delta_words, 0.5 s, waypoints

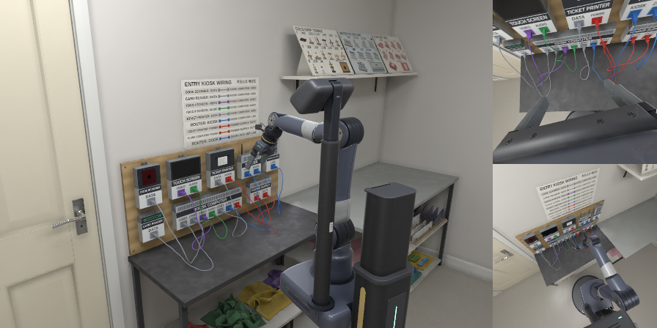R 40 415 1503, -40 87 27, 57 1 82, 110. Base. Camera 820, 0 27 96, 100 0 0

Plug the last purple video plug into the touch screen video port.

done
